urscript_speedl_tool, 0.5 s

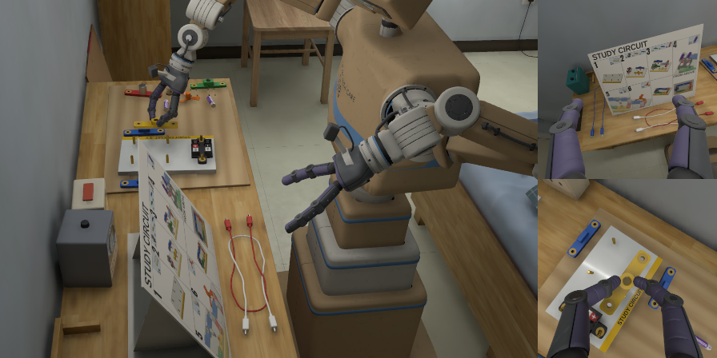R -244 905 1432, -40 88 -27, -62 -4 79, 16, tips 0 -17 145, 0 16 146. L 76 689 848, -81 58 -8, -1 12 99, 126, tips 0 75 146, 0 -74 147. Base. Camera 1016, 3 60 80, 100 -5 0

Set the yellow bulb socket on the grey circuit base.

speedl(in_tool([-0.023, 0.036, 0.059, -0.02, -0.01, 0.00]), a=5) # right
rq_move(252) # right
set_thumb([0.000, 0.000, 0.000]) # right
set_index([0.000, 0.000, 0.000]) # right
speedl(in_tool([0.000, 0.000, 0.000, 0.00, 0.00, 0.00]), a=5) # left
rq_move(0) # left
set_thumb([0.000, 0.000, 0.000]) # left
set_index([0.000, 0.000, 0.000]) # left
set_base([0.000, 0.000, 0.000])
